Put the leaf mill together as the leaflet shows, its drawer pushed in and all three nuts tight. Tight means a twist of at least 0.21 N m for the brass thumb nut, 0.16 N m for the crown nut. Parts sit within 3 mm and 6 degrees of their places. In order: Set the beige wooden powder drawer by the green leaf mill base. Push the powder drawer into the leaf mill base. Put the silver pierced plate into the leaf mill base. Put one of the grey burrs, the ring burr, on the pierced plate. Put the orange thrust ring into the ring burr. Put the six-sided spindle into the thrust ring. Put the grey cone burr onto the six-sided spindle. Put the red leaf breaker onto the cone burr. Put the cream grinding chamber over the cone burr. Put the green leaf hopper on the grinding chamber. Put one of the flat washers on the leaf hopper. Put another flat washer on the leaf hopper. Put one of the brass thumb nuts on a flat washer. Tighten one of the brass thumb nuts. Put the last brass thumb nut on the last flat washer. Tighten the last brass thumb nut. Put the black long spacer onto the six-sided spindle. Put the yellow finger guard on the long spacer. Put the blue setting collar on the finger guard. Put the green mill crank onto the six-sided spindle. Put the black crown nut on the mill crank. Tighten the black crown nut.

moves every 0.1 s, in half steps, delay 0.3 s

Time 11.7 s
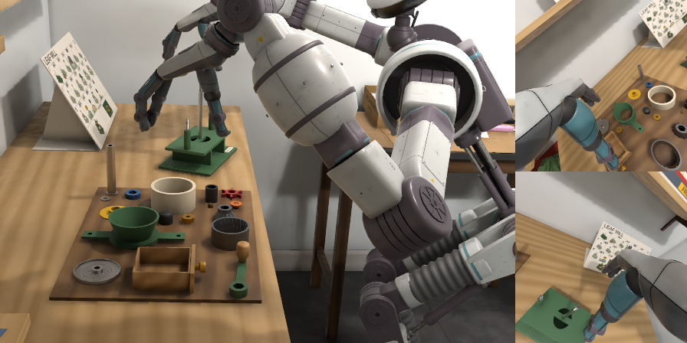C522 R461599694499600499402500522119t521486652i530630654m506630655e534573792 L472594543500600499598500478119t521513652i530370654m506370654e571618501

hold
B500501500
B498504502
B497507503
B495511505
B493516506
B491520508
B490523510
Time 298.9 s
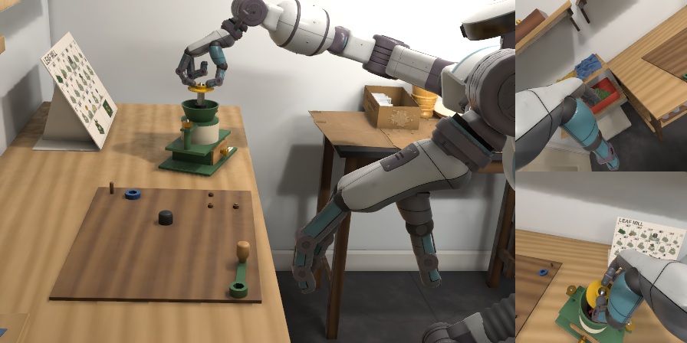C522 R467614685498593464401503512013t524534634i526579636m509555580e600597734 L539594414500600499600500504119t521513652i530370654m506370654e644618398

R500502500
hold
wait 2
R500514500
R500528500
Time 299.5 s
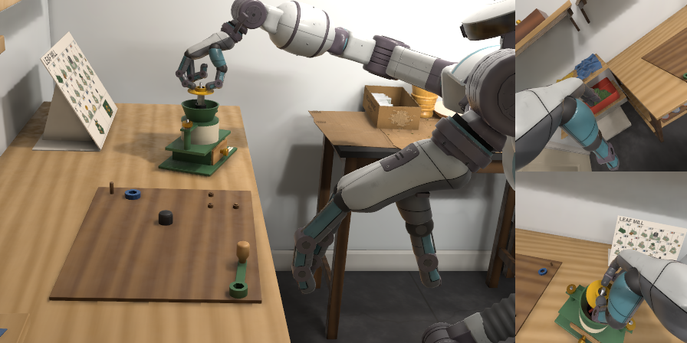C522 R467616685498593464401502512013t524534634i526579636m509555580e601597734 L539594414500600499600500504119t521513652i530370654m506370654e644618398

R500538500
R500536500
R500528500
R500520500
hold
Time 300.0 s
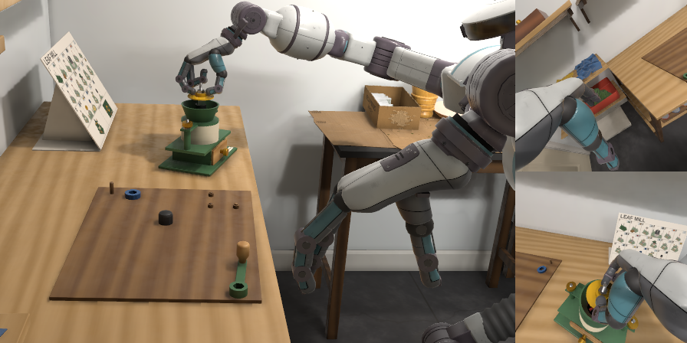C522 R467620685498593464401503512013t524534634i526579636m509555580e602598734 L539594414500600499600500504119t521513652i530370654m506370654e644618398

hold
R501502502
hold
hold
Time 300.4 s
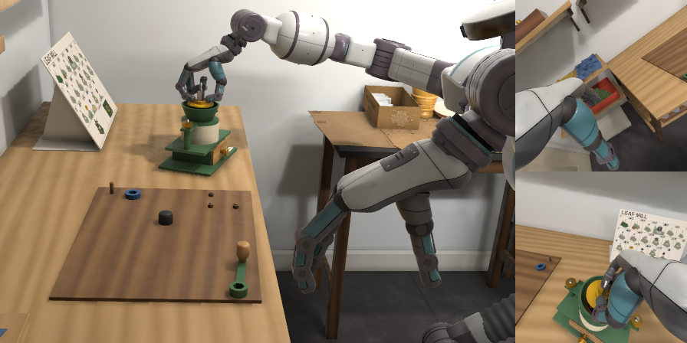C522 R467625685498593464401503512013t524534634i526579636m509555580e602599735 L539594414500600499600500504119t521513652i530370654m506370654e644618398

Rt501507497i501493497m500501499
Rt500502499i500498499m500500499
Rt500499500i500501500m500499500
Rm500499501
Rt500498500i500501500
Rt500498500
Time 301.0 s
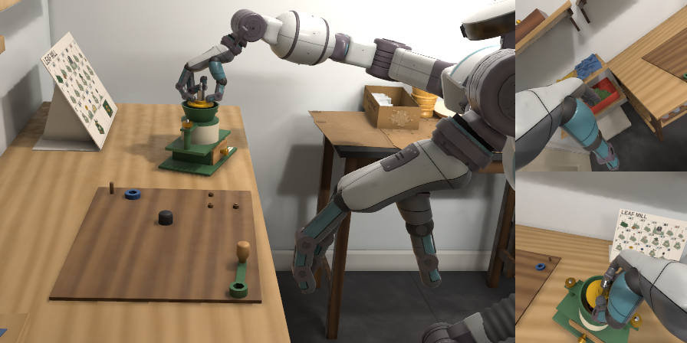C522 R467625685498593464401502512013t525534634i526580636m509555579e603599735 L539594414500600499600500504119t521513652i530370654m506370654e644618398

Rt500496500i500504500
Rt500494500i499508499m500500505
Rt500496500i499508499m500500507
Rt500499500i499506500m500500507
Rt499502500i499503500m500500507
Rt500502500m500500506
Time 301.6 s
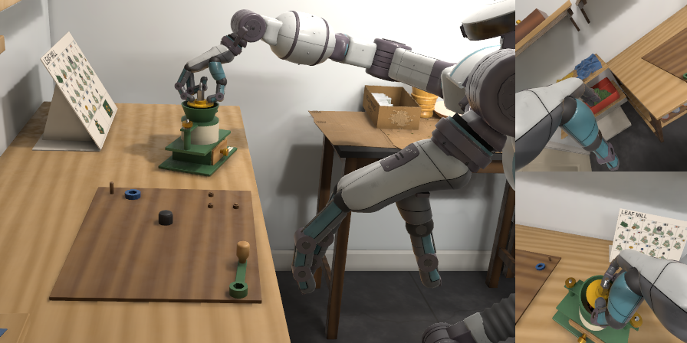C522 R467625685498593464401503512020t524529634i526584635m509555581e603599735 L539594414500600499600500504119t521513652i530370654m506370654e644618398

Rt500502499i500500499
Rt501505499i501495499m500500499
Rt501508498i502491498m500500496
Rt501510497i502490497
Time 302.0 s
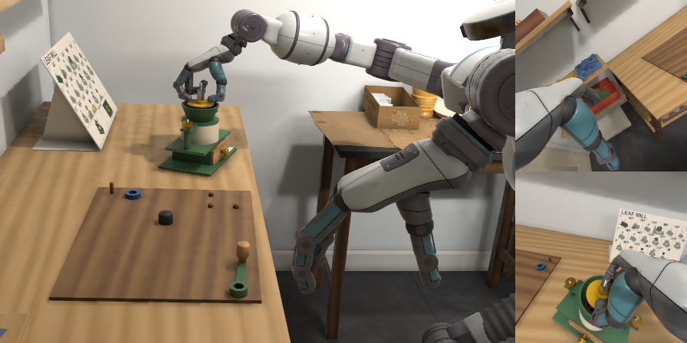C522 R467625685498593464401502512023t524528634i525590635m509554590e603599735 L539594414500600499600500504119t521513652i530370654m506370654e644618398

R500480500t499496501i499502502m500500503
R498454501e491484498
R497426495t499488502i498510503
R495410489500502500500t500493500i499506500
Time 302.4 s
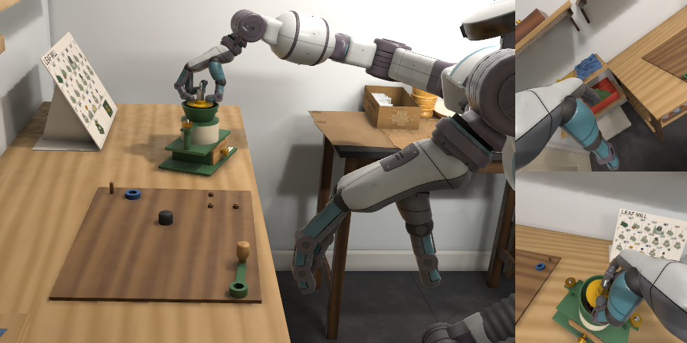C522 R468625685498593464401503512014t525534632i526582633m509554588e603599735 L539594414500600499600500504119t521513652i530370654m506370654e644618398

R484432461500510500500
R469476429502520499500
R459520405502526499500
R458540401502528499500
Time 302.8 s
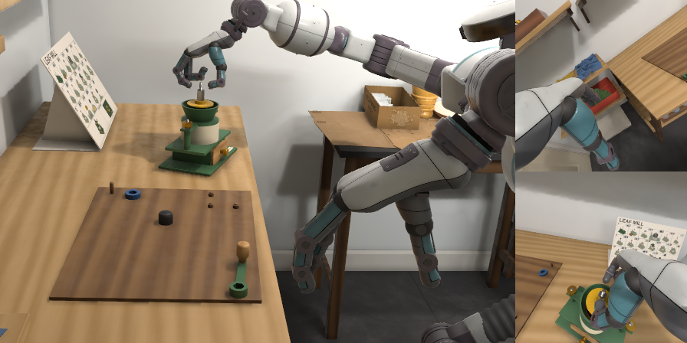C522 R467612685498593464401502512027t524525634i525591636m509554593e600596734 L539594414500600499600500504119t521513652i530370654m506370654e644618398

R459550405502526499500t500501500e441508470
R462554411504526501500
R463560415504524501500
R463566415502524501500
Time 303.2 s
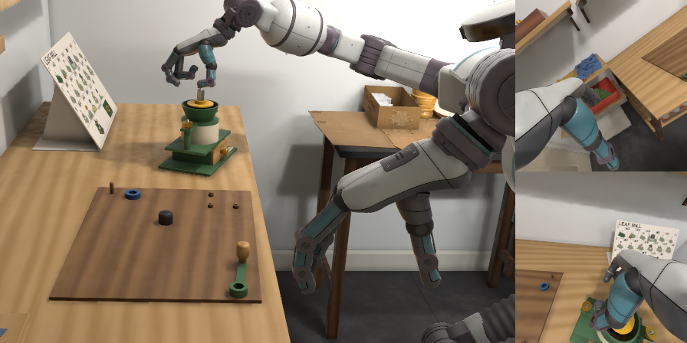C522 R460612669492593465404503528028t524524633i524592635m509554593e589597729 L539594414500600499600500504119t521513652i530370654m506370654e644618398

R462568417502524499500
R464568416504524499500
R464566416504522501500e429522442
R463562415502522501500e430520438
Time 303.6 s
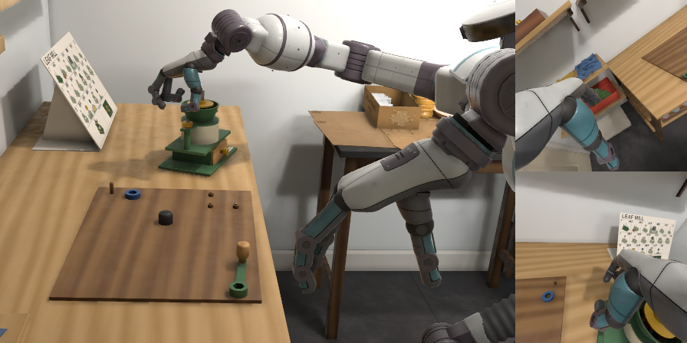C522 R452623651486594468410502544027t524525633i524592635m509554593e576600722 L539594414500600499600500504119t521513652i530370654m506370654e644618398

R461560415502524501500e428522430
R461560413504526499500e426524422
R461562413504524499500
R463564414504522499500
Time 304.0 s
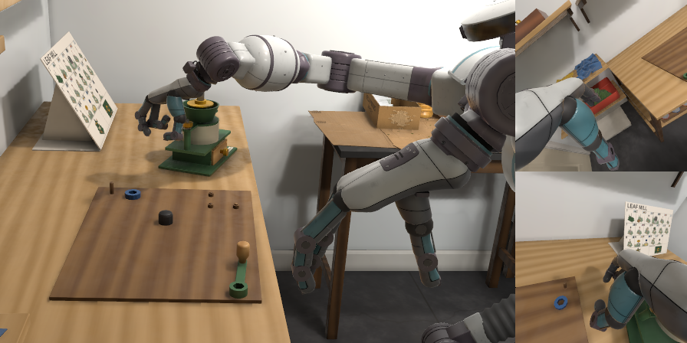C522 R444636635482594472419501558027t524525633i524592635m509554593e562605710 L539594414500600499600500504119t521513652i530370654m506370654e644618398

R473562437502518501500
R484554463502512501500
R495538487
hold
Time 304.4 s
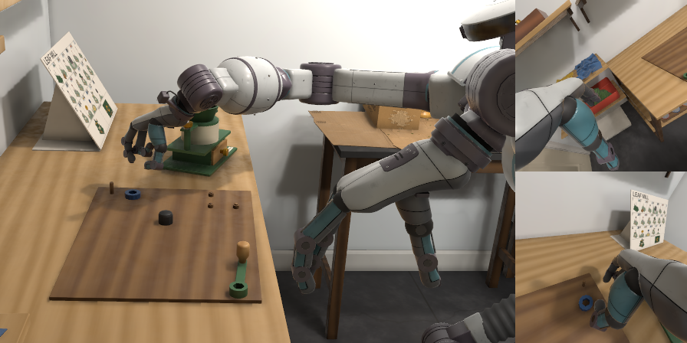C522 R437649617479595477429501571027t524525633i524592635m509554593e548610694 L539594414500600499600500504119t521513652i530370654m506370654e644618398

hold
R500500500
hold
hold
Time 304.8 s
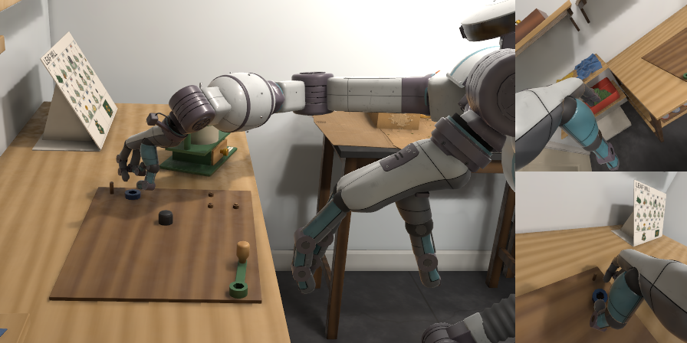C522 R434657612477595479433500575027t524525633i524592635m509554593e545615688 L539594414500600499600500504119t521513652i530370654m506370654e644618398

R498518501e500500500
R498536501e502508499
R498540501
R498530501498502501500
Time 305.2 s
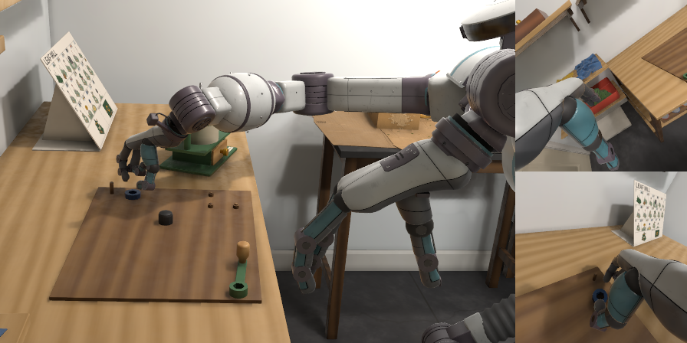C522 R434657612477595479433500574027t524525633i524592635m509554593e545615688 L539594414500600499600500504119t521513652i530370654m506370654e644618398

R500516500
R500506500500500500500
hold
Rt500501500i500498500
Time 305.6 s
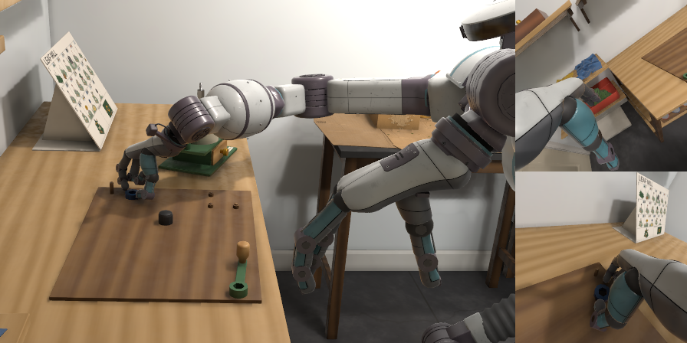C522 R434664612477595479434501575027t524525633i524592635m509554593e545617688 L539594414500600499600500504119t521513652i530370654m506370654e644618398

Rt500505500i501495500
Rt500508500i501492500
Rt500511500i501490500
Rt500509500i501490500
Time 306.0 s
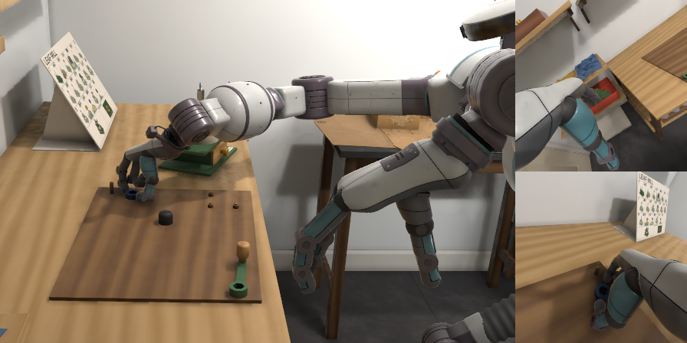C522 R434664612477595479434501575026t524526633i525591635m509554593e545617687 L539594414500600499600500504119t521513652i530370654m506370654e644618398

Rt500498499i500498498m500500499
Rt501502498i501495497m500500496
Rt501505497i501492496
R499500498i501494498m500500496
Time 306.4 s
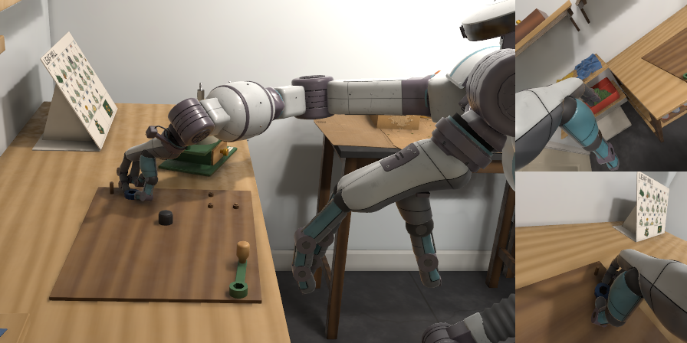C522 R434664612477595479434501575017t524532634i525585637m509554593e545617688 L539594414500600499600500504119t521513652i530370654m506370654e644618398

R500498500t500509497i501491497m500500496
R500496500m500500496
R500492500m500500496
R500490500m500500496
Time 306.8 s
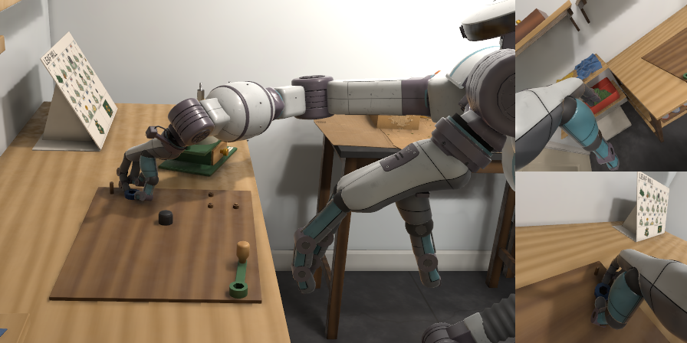C522 R434664612477595479434501575018t524531633i526584635m509554589e545617687 L539594414500600499600500504119t521513652i530370654m506370654e644618398

R500486500
R500484500t501508498m500500496
hold
hold
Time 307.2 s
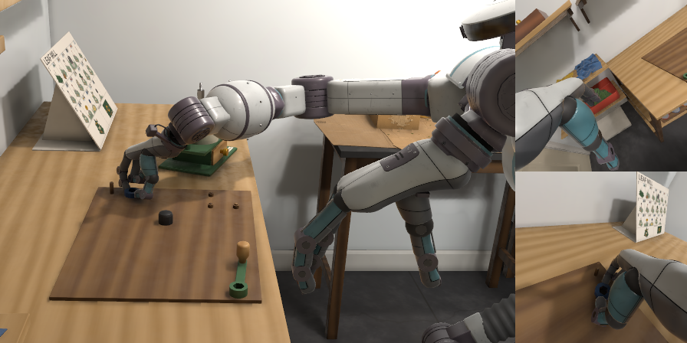C522 R434663612477595479434501575017t524532633i525584635m509555583e545617687 L539594414500600499600500504119t521513652i530370654m506370654e644618398

Rm500501498
R500500500
hold
R500494500
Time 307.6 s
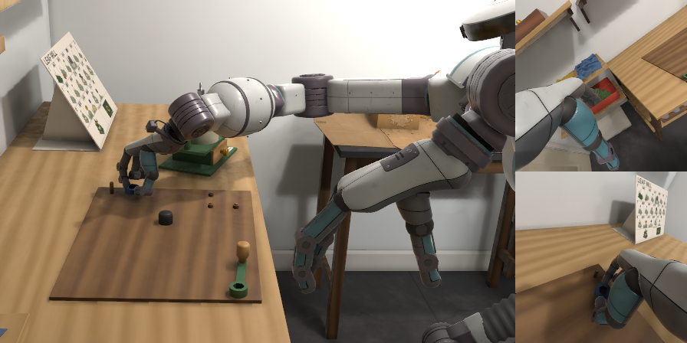C522 R434661612477595479434501575018t525532633i525584635m509555579e545616688 L539594414500600499600500504119t521513652i530370654m506370654e644618398

R500486500
R500478500
R500470500e496482501
R502462506e500478506
R505450511e503474512
